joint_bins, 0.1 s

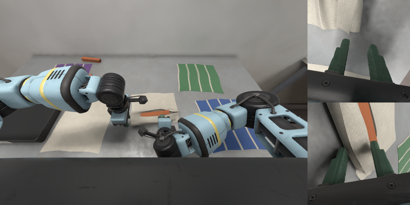R joints 94 17 -109 128 12 -106 22, 405 -41 835, 76 0 -65, 65 0 76, 37. L joints 106 36 -92 123 79 -88 -3, 389 119 875, 1 0 -100, -100 0 -1, 31. Torso joints 416. Base. Head 0 55. Camera 181 0 1312, 57 0 -82, 0 -100 0

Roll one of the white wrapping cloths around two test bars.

128 128 128 128 128 128 128 61 128 128 128 128 128 128 128 71 128 128 128 128 128 128
